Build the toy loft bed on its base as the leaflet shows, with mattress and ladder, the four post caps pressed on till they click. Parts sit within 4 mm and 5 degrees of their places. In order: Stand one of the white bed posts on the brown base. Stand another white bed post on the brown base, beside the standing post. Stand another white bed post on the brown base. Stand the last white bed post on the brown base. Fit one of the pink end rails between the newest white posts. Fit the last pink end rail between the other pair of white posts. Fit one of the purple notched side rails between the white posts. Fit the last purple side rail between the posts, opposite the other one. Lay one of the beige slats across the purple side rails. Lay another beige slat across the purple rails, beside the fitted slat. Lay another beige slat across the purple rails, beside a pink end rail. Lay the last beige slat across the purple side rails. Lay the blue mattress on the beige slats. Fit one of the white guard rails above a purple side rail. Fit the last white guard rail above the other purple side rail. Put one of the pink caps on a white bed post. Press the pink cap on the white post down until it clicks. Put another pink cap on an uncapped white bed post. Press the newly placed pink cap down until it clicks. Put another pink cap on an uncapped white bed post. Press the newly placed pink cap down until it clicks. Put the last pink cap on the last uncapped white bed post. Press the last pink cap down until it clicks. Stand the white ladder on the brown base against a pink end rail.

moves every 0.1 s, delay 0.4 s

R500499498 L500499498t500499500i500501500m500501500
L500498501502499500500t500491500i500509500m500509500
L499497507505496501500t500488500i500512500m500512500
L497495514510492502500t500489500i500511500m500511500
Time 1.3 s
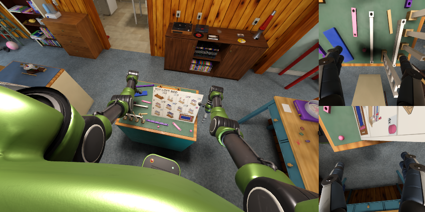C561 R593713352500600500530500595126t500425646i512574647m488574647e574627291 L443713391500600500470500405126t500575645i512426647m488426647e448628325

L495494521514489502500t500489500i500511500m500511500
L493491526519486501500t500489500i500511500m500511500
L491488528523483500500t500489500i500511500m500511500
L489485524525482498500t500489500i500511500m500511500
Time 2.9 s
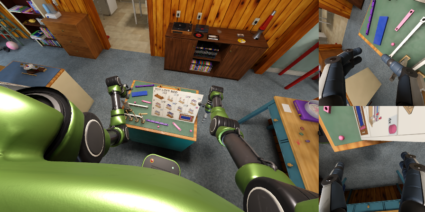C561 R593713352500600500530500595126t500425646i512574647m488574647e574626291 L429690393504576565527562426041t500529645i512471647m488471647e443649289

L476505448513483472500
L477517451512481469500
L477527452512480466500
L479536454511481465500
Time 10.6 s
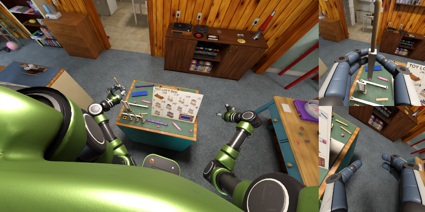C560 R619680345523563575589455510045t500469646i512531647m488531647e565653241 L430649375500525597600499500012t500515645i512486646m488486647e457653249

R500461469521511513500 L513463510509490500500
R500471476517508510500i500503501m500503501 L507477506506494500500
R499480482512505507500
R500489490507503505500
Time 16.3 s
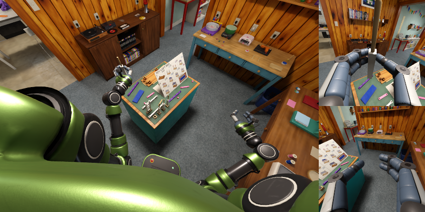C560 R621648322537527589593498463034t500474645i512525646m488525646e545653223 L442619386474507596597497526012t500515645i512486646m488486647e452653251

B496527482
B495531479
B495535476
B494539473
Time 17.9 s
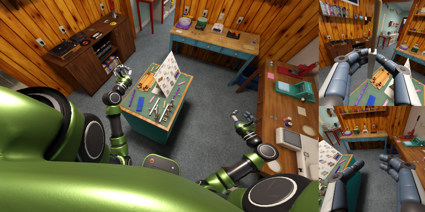C560 R621648322536527589593498463034t500474645i512525646m488525646e548653224 L441619386474507596596497526012t500515645i512486646m488486647e454653250

B491571452
B491571451
B491571452
B491570452
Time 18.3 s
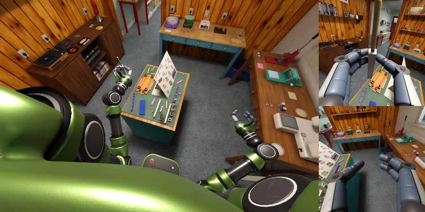C560 R621648322536527589593498463034t500474645i512525646m488525646e548653224 L441619386474507596596497526012t500515645i512486646m488486647e454653250

B491569453
B491568454
B491566455
B491563456
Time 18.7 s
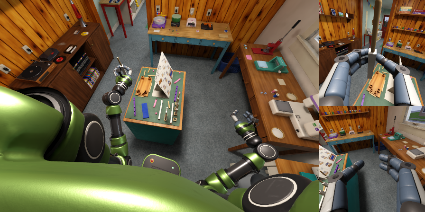C560 R621648322536527589593498463034t500474645i512525646m488525646e548653224 L441619386474507596596497526012t500515645i512486646m488486647e454653250

B492561458
B492559460
B492556462
B493552465
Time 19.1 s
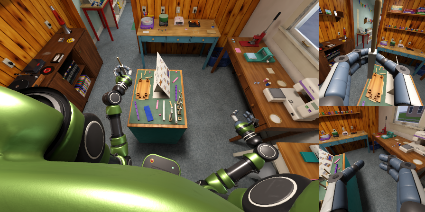C560 R621648322537527589593498463034t500474645i512525646m488525646e549653224 L442619386474507596596497526012t500515645i512486646m488486647e454653250

B493548467
B494545469
B494541472
B495536475
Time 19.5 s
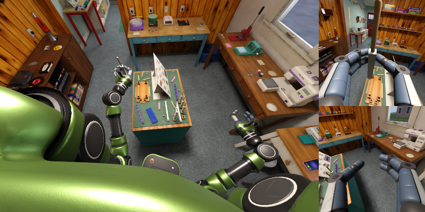C560 R621648322537527589593498463034t500474645i512525646m488525646e545653223 L441619385474507596596497526012t500515645i512486646m488486647e451653251

B495532478
B496527481
B496522485
B497518488
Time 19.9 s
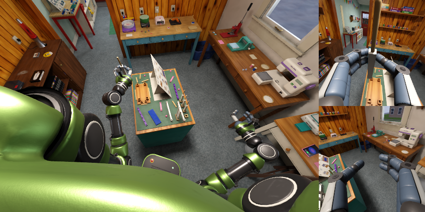C560 R621648322537527589593498463034t500474645i512525646m488525646e547653223 L442619385474507596596497526012t500515645i512486646m488486647e453653250

B498513491
B499508495
hold
hold
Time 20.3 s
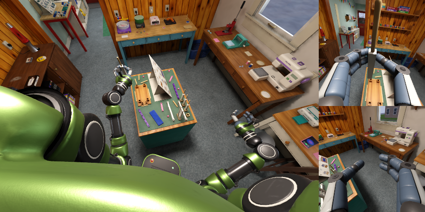C561 R621648322537527589593498463034t500474645i512525646m488525646e546653223 L442619385474507596596497526012t500515645i512486646m488486647e453653250

Li500506498m500509496
hold
hold
hold
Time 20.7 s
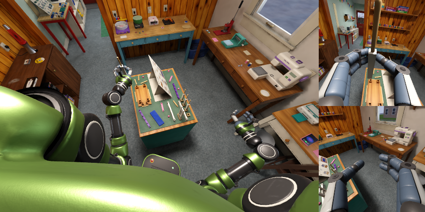C561 R621648322537527589593498463034t500474645i512525646m488525646e545653223 L442619385474507596596497526012t500515645i512486646m488486647e452653250

hold
R499502499 L499502499
R500506499e500506500 L500506499e500506500
R500511499e500512500 L500511498e500512500
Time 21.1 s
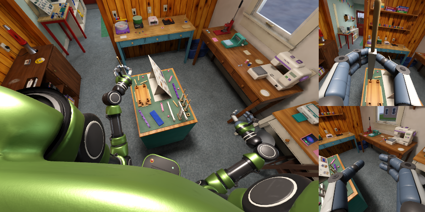C560 R621648322536527589593498463034t500474645i512525646m488525646e544653223 L441619385474507596596497526011t500515645i512486646m488487646e451653251

R500516499e500519500 L500516498e500519501
R500521499e500523500 L499521499e500523501
R499526499e500525500 L499526499e500525500
R499530499e499526499 L499530499e500526498
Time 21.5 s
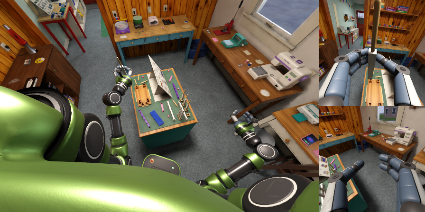C560 R621649322537527589593498463034t500474645i512525646m488525646e545653223 L441619386474507596597497526011t500515645i512486646m488487646e451653250

R499531498e499526499 L500531499e500526497
R500529498e499526500 L500529498e500526498
R500527498e500526500 L500527498e500526499
R500526499e500526500 L500526498e500526500
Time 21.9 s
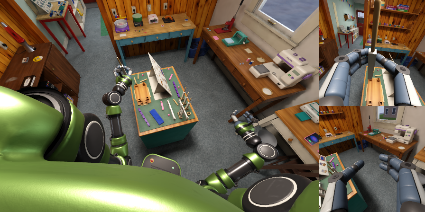C560 R621649322537527589593498463034t500474645i512525646m488525646e545652223 L441620385474507596597497526011t500515645i512486646m488487646e451652250

R500525499e500526500 L499524499e500526501
R500525499e500526500 L499525499e500526501
R500524499e500526500 L499524499e500526501
R499526499e500526500 L500526499e500526500
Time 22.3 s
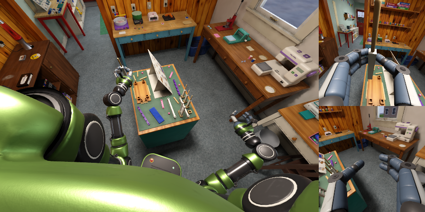C560 R621650322536527589593498463034t500474645i512525646m488525646e544652223 L441621385474507596596497526011t500515645i512486646m488487646e451652250

R499525499e500526500 L500525499e500526500
R499525499e500526500 L500525499e500526501
R500524499e500526500 L500524499e500526501
R500525499e500526500 L499525499e500526500
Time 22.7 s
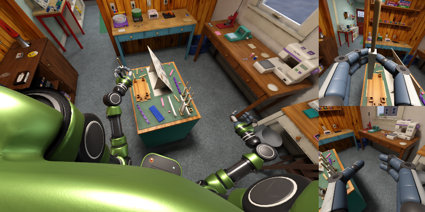C560 R621650322537527589593498463034t500474645i512525646m488525646e544652223 L441621385474507596597497526011t500515645i512486646m488487646e451652250

R500525499e500526500 L499525499e500526500
R500525499e500526500 L499525498e500526500
R500526499e500526500 L500525498e500526500
R500525499e500526500 L500525498e500526500
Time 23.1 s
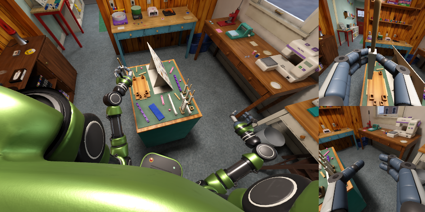C560 R621650322537527589593498463034t500474645i512525646m488525646e544652223 L441621386474507596596497526011t500515645i512486646m488487646e451652250

R499525499e500526500 L500525499e500526500
R499525499e500526500 L500526499e500526500
R499526499e500526500 L499525499e500526500
R500525499e500526500 L499525499e500526501
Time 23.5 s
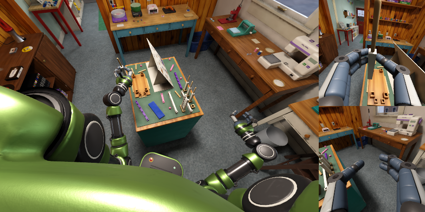C560 R621650322537527589593498463034t500474645i512525646m488525646e544652223 L441621385474507596597497526011t500515645i512486646m488487646e451652250

R500525498e500526500 L499525499e500526500
R500525498e500526500 L500525499e500526500
R500524499e500526500 L500524499e500526501
R499525499e500526500 L500525499e500526500
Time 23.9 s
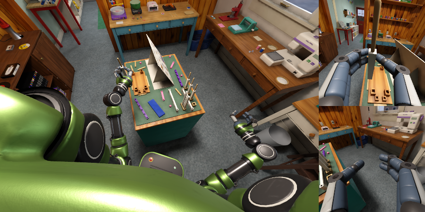C560 R621650322537527589593498463034t500474645i512525646m488525646e544652223 L441621385474507596596497526011t500515645i512486646m488487646e451652250

R500525499e500526500 L500525499e500526500
R499524499e500526500 L499523499e500526501
R500520499e501526501 L499519499i500507498m500508497e500526503
R500514499e501522501 L499514499e500522503
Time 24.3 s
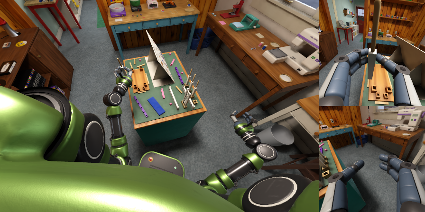C560 R621650322537527589593498463034t500474645i512525646m488525646e544652223 L441621385474507596596497526011t500515645i512486646m488487646e451652250

R500509499e501514501 L500509499e500514502
hold
hold
R499500499
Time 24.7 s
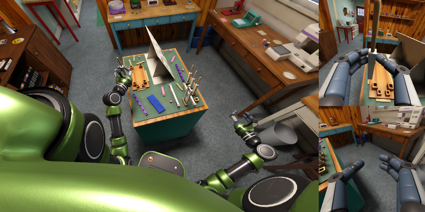C560 R621649322537527589593498463034t500474645i512525646m488525646e544652223 L441620386474507596597497526011t500515645i512486647m488487646e451652250

hold
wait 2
L498503510499500500500
L497506524498500500500
L495509542496500500500
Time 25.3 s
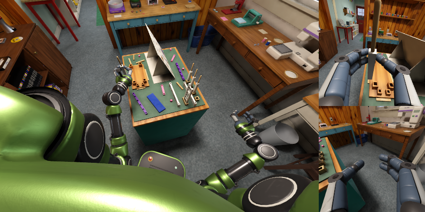C560 R621648322537527589593498463034t500474645i512525646m488525646e545653223 L441619386474507596596497526011t500515645i512486647m488487646e451653251

L494512554495500499500
L493513562494499499500
L493514565494499499500
L493514566494499500500
L493514567494500500500
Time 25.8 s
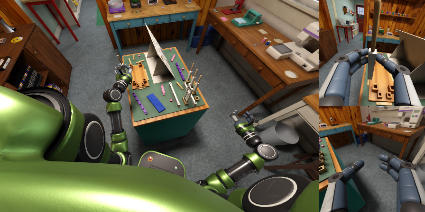C560 R621648322537527589593498463034t500474645i512525646m488525646e544653223 L441620390474509596596498526011t500515645i512486647m488487646e450654258

L493514567494500499500
L493514567494500499500
L493516564494500499500
L494518558495500500500
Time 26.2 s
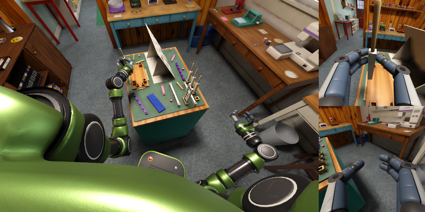C561 R621648322537527589593498463034t500474645i512525646m488525646e545653223 L438626414473516595596499527011t500515645i512486647m488487646e447652278

L495521543496500500500
L497522527
L499517512
hold
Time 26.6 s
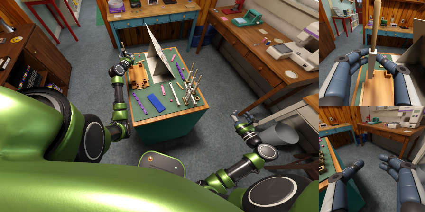C561 R621648322537527589593498463034t500474645i512525646m488525646e544653223 L436631437473523594596500527011t500515645i512486647m488487646e444646299

hold
hold
hold
hold
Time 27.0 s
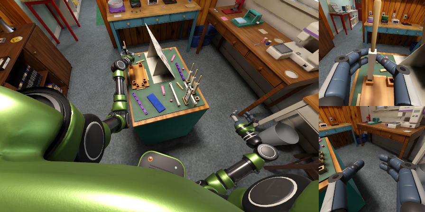C561 R620648322537527589593498463034t500474645i512525646m488525646e544653222 L435639449473526593596501527011t500515645i512486647m488487646e443641308

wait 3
L500504500499499500500
L500508501
L500510501
L500510500m500507498
hold
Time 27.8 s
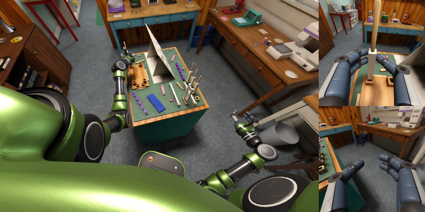C561 R620648322537527589593498463034t500474645i512525646m488525646e544653223 L435639449473526593596501527011t500515645i512486647m488487646e443641308

hold
hold
hold
hold
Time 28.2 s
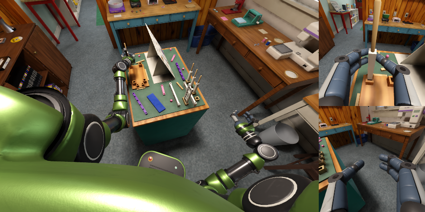C561 R620648322537527589593498463034t500474645i512525646m488525646e544653223 L435643450472527592596501528011t500515645i512486647m488487646e443641308

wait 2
L500505499
L500510499
L500514499
L500514499
L500512499
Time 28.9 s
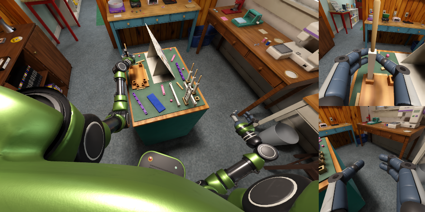C561 R620648322537527589593498463034t500474645i512525646m488525646e544653223 L435644450472527592596502528012t500515645i512486647m488486646e443641308

L500509499
L500505499
hold
hold
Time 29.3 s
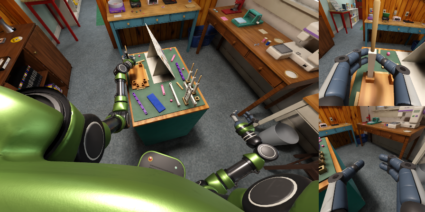C561 R620648322537527589593498463034t500474645i512525646m488525646e544653223 L435648450472527592596502528012t500515645i512486647m488486646e443641308

hold
Lt500496499i500504499m500504499
Lt500501500i500501500m500501500
Lt500502500i500498500m500498500
Lt500502500i500497500m500497500
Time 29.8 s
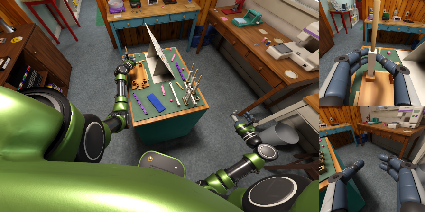C561 R620648322537527589593498463034t500474645i512525646m488525646e544653223 L435650450472527592596502528012t500515645i512486647m488486647e443642308

Lt500503500i500496500m500496500
Lt500504500i500495500m500495500
hold
hold
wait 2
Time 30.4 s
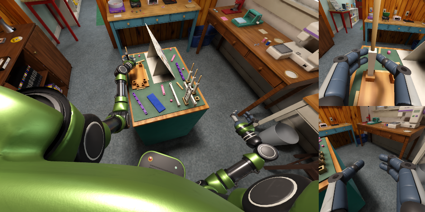C561 R621648322537527589593498463034t500474645i512525646m488525646e544653223 L435650450472527592596502528017t500518645i512483647m488484647e444642308

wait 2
L503495488
L507491477t500504500i500496500m500496500
L516487464t500505500m500495500
L524484457500500501500
L534483453500501502500
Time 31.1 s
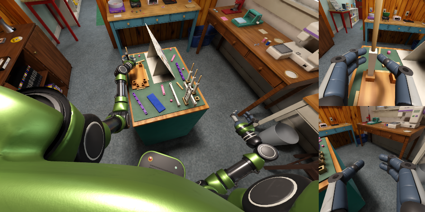C561 R620648322537527589593498463034t500474645i512525646m488525646e544653223 L435650450472527592596502528024t500521645i512479647m488480647e443642308

L542483453
L549484454499501502500
L553485457
L556484459
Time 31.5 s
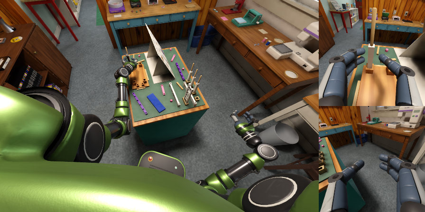C561 R621648322537527589593498463034t500474645i512525646m488525646e544653223 L439647440473527592596502528032t500525645i512476647m488476647e446646299

L558484462
L559484464499500500500
L560484466
L560484467499500499500
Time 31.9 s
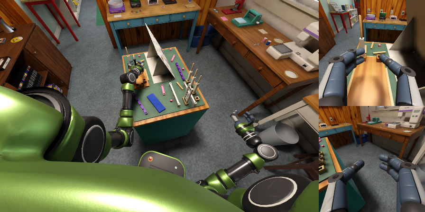C561 R620648322537527589593498463034t500474645i512525646m488525646e544653223 L455642425473527592596504527034t500526645i512476647m488475647e450651286

L561484468
L561484468500499498500
L562484469
L562484469500499498500
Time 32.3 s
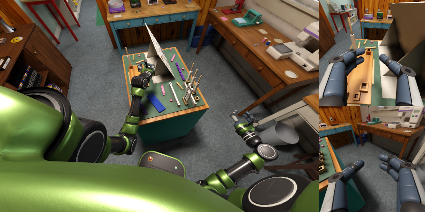C561 R620648322537527589593498463034t500474645i512525646m488525646e544653223 L474637413473528592596505527034t500526645i512476647m488475647e453652279

L562484470500499498500
L562484470
L562484471500499498500
L563486470499499498500
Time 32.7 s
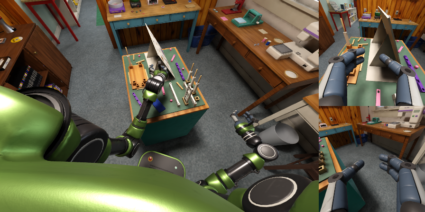C561 R620648322537527589593498463034t500474645i512525646m488525646e544653223 L495632402472529592596504528034t500526645i512476647m488475647e457652277

L563487470
L563489469500500498500
L562491469500500498500
L562494468
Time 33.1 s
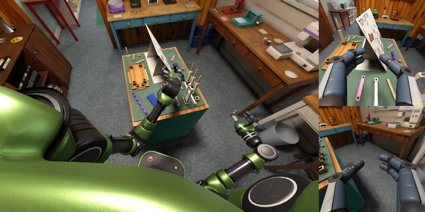C561 R620648322537527589593498463034t500474645i512525646m488525646e544653223 L514627393472530591596502529034t500526645i512476647m488475647e465651280

L561498467500500498500
L560506466
L556514467
L544527470500502500500
